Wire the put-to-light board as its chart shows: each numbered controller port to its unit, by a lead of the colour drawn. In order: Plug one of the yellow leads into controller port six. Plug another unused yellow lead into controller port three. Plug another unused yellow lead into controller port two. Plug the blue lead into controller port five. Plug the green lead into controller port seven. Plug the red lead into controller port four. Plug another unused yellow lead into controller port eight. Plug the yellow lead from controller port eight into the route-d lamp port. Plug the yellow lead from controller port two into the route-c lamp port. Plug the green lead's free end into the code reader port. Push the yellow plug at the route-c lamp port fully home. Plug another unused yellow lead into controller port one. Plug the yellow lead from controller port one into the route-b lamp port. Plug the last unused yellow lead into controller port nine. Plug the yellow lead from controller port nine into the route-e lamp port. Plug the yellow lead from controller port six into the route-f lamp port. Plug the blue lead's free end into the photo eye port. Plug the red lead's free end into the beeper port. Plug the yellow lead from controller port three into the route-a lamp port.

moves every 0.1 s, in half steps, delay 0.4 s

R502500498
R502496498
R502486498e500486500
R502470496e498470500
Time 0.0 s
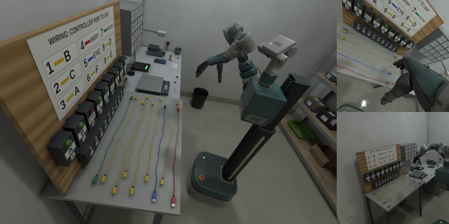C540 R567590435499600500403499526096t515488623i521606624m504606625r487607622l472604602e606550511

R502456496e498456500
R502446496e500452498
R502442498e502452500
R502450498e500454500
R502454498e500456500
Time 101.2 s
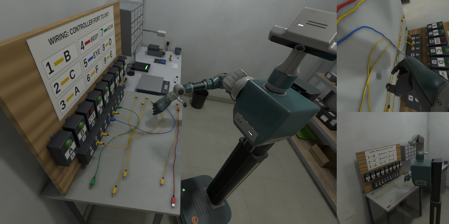C540 R508681461451581533450505414018t515524624i515570625m506543574r490540566l479539559e619620482

R543486526510540507500e555522447
R539482526508538508500e549518447
R537480524508536508500e544516452
R533478524509532510500e536512456
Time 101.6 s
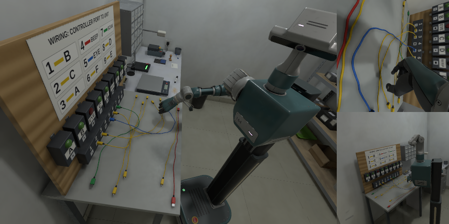C540 R519680467462578549429509430018t515524624i515570625m506543574r490540566l479539559e633626471

R529478520509528510500e530510460
R525480517506524508500e524508467
R519484511504518506500e517506473
R513488509504512504500e511504481
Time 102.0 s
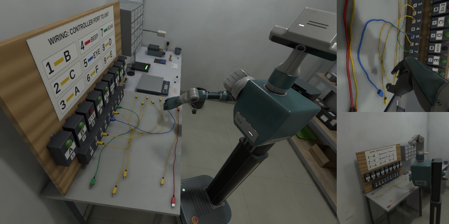C540 R527676473471573562413507451018t515524624i515570625m506543574r490540566l479539559e642629461

R506492504502508502500e505502490
Re500502498
hold
hold
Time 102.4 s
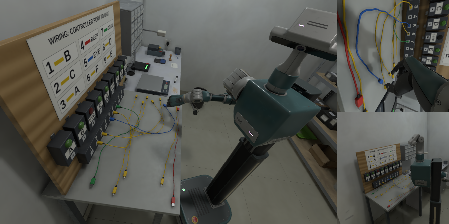C540 R532673476477570568407505463018t515524624i515570625m506543574r490540566l479539559e646630455

hold
hold
hold
R496502498
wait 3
R508502500502506502500
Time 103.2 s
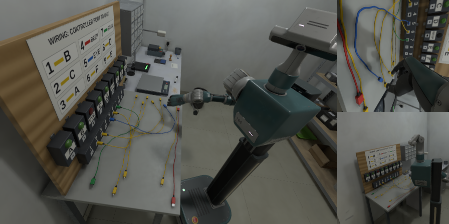C540 R532672476478570568406504465018t515524624i515570625m506543574r490540566l479539559e646631455

R520504503504512506500
R534504504504520506500
R542506508504526506500
R551508513502532506500
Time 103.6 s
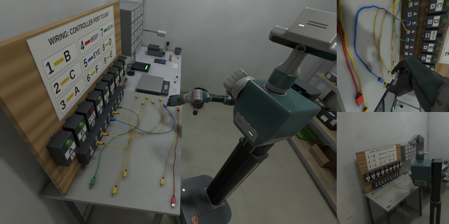C540 R532673476478570568406504465018t515524624i515570625m506543574r490540566l479539559e646632454

R553512515502532506500e520514423
R541516510500528502500e512508453
R526522507500522500500e501508478
R510522503500516500500e493510490
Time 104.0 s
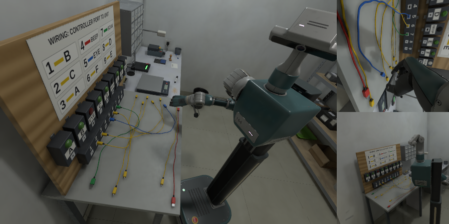C540 R538674478484567572403502477018t515524624i515570625m506543574r490540566l479539559e650635443

R502520500500512500500e492510498
R498514496e492506506
R498508496500504498500e495502512
R500504498e497496516
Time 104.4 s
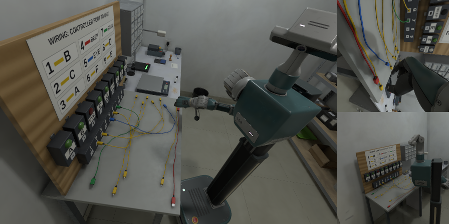C540 R548678481498567574400499498018t515524624i515570625m506543574r490540566l479539559e653638431

R500502498500502500500e499494518
R500502498e501496512
Re498498506
hold
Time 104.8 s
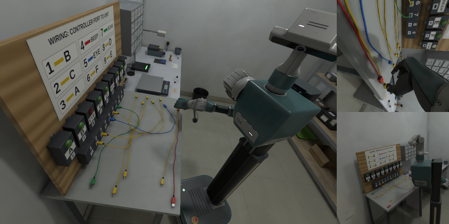C540 R548680480502567574400500503018t515524624i515570625m506543574r490540566l479539559e652639432

hold
hold
R498510508500504500500
R499522518502506500500
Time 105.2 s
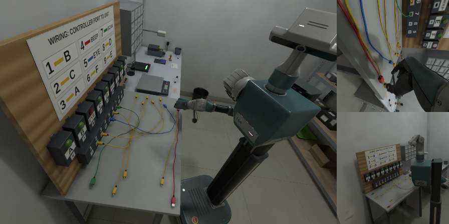C540 R548681480502567574400500503018t515524624i515570625m506543574r490540566l479539559e652638433

R499530524502506500500
R499530522500506500500
R499528514
R498522504
R498516498
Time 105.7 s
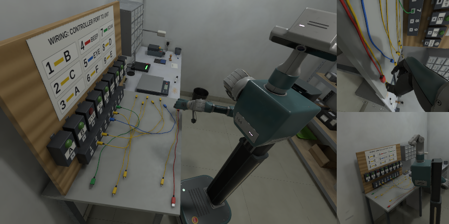C540 R548684484504567574400500506018t515524624i515570625m506543574r490540566l479539559e650640433

R500510498
hold
R500502498
hold
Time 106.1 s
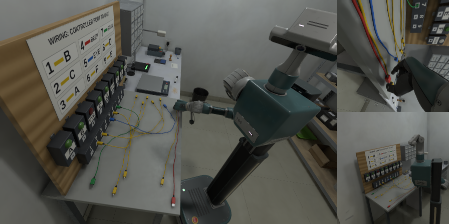C540 R548689486506567574400500508018t515524624i515570625m506543574r490540566l479539559e649642432

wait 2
Rt500505500i500495500
hold
Ri500495500
Rt500504500i500495500
Rt500504500i500495500
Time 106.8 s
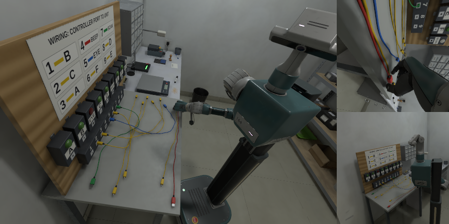C540 R548690486506567574400500508018t515524624i515570625m506543574r490540566l479539559e649642431

Rt500504500i500495500
Rt500504500i501494500
Rt500499500i501494500
Rt500504499i501495499
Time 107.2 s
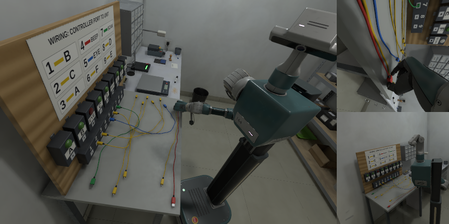C540 R548690486506567574400500508010t515529624i515564626m506543574r490540566l479539559e649642431

Rt501511497i502489496m500500498r500501498l500500498
Rt501517495i502485494m500500497r500500497l501500497
Rt501517495i502484494
Rm500500497r500500497l501501497
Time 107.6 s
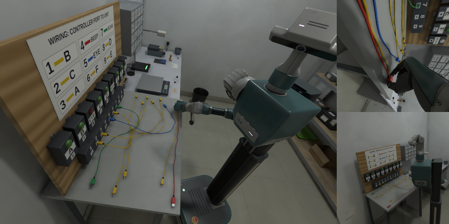C540 R548690486506567574400500508006t515530625i516560626m506543574r490540566l479539559e649642431

Rm500500497r500500497
R500492498m500500497l500500498
R500478498m500500497r500500497l500500498
R492464492500496500500
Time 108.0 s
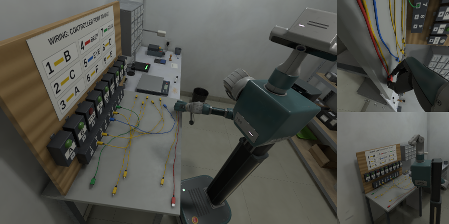C540 R548690486506567574400500508004t514532624i516558626m506544572r490540564l479539557e649642431

R479458481500490498500m500500497r500500497l500501498
R460460462500482496500
R441470445502472494500m500500497r500501498l500501498
R428480434502468492500e460498574
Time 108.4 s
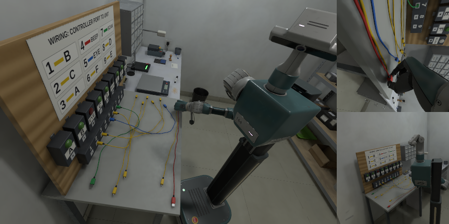C540 R548687486506567574400500508004t514532624i516558626m507544568r490540560l479540554e649641433

R424484432503466490500e444502583
R422484434501468486500m500501498r499501499l500501499e428508580
R422484434501468484500
R422484432501470482500
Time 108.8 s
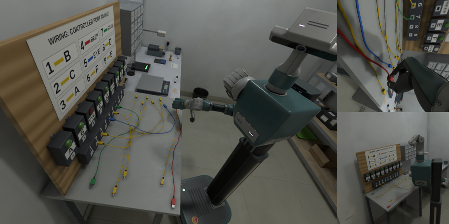C540 R539680478496567575400503493004t514532624i516558626m507544565r491541558l479541552e645640443

R424484432501470482500r500502499
R424484434499468484500
R425484436497468486500
R426482436495466488500
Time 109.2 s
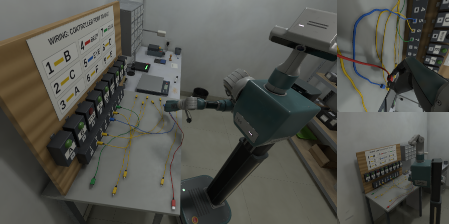C540 R522677464486566574405512471005t514532624i516558626m507545563r490542557l478542551e628643457

R426482434494466492500
R428482436490464497500
R431484438488462501500
R433484441488462503500
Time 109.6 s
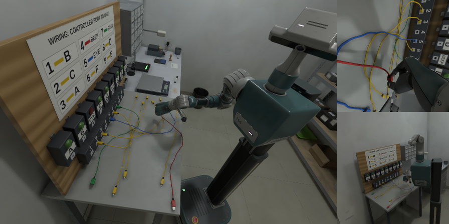C540 R508674453479568570414522453005t514532624i516558626m507545563r490543556l478542551e612644464

R437484443488462507500
R439484445488462509500
R443486447489464511500
R443486449489464513500
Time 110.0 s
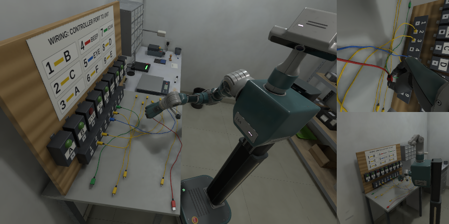C540 R492671439465573559429521432005t514532624i516558626m507545563r490543556l478542551e594643469

R443488449489462513500
R441490449489462511500e448476509
R441494449491462511500
R439502449491462511500
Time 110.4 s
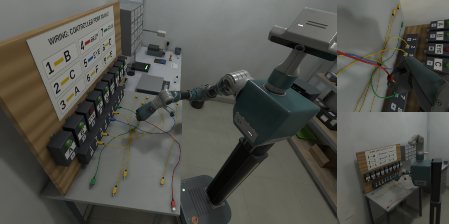C540 R477668426446574541451512414005t514532624i516558626m507545563r490543556l478542551e580638473

R437514451492464508500
R438520461494472506500
R441524475496482506500
R451520489498490504500
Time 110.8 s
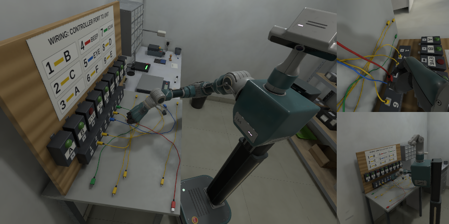C540 R466666416434572522472504404005t514532624i516558626m507545563r490543556l478542551e571634473

R468514496
R480506499
R490504499
R494502500
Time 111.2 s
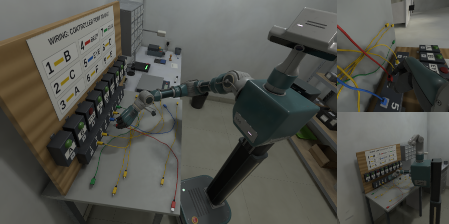C540 R451670408428569505492500400005t514532624i516558626m507545563r490543556l478542551e557633468

R498500498
R500500498
hold
hold
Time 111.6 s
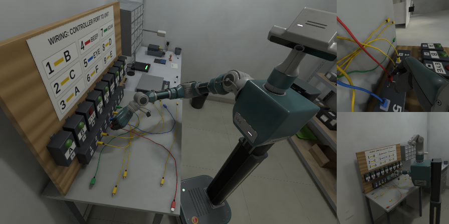C540 R447672408428569505493500400005t514532624i516558626m507545563r490543556l478542551e554633465

hold
hold
hold
R506498500
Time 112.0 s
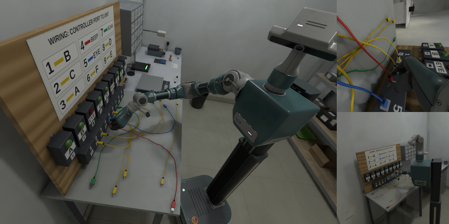C540 R446672408428569505493500400005t514532624i516558626m507545563r490543556l478542551e554634465

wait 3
R496496498500504500500
R490496499500510500500
R486498497500510502500
R486498499
R488498501
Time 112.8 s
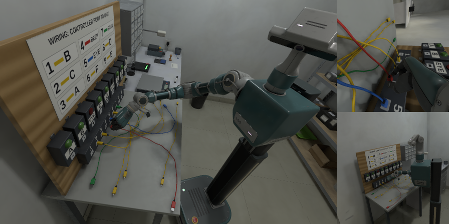C540 R446672408428569505493500400005t514532624i516558626m507545563r490543556l478542551e554634465

R492496500
R496498500502502500500
R496498500
hold
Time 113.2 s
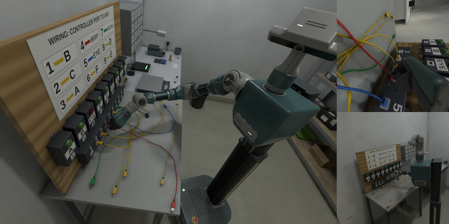C540 R444672408428568508488499401005t514532624i516558626m507545563r490543556l478542551e553635463

R496498502
hold
hold
hold
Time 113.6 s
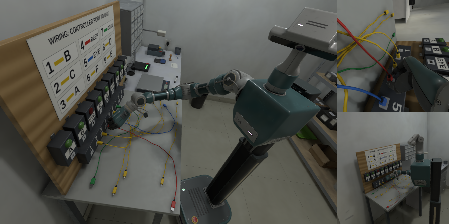C540 R442672408428569509487500401005t515532624i516558626m507545563r490543556l478542551e552635462

R496498502t501519494i503482493
R494498502t502524491i504476490
R494498504t502525490
R492498504i504475489
R492498504t501525491
hold
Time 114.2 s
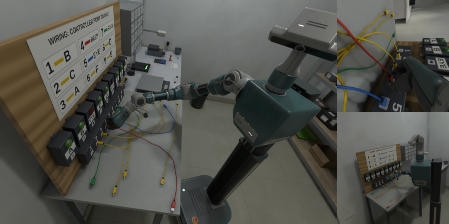C540 R442672408428569509487500401004t515532624i516559626m507545563r490543556l478542551e552635462

R492498504
R490498505
hold
hold
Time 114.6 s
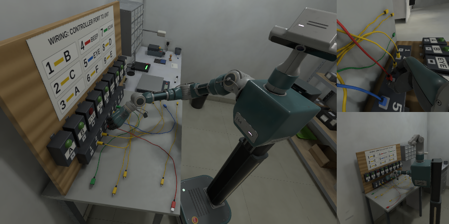C540 R442672408428569509488500401004t516533624i518559626m507545563r490543556l478542551e551634462

hold
R490498505t502530487i504469484
R488498505t502532486i504468483
hold
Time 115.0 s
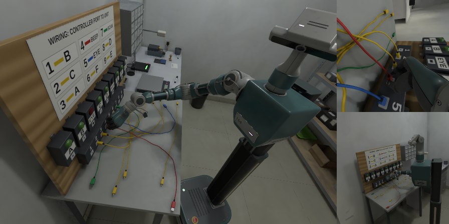C540 R442672408428569509488500401004t516533624i518559626m507545563r490543556l478542551e551634462

R492498506
hold
hold
R496498502500500500500t501517494i502483493
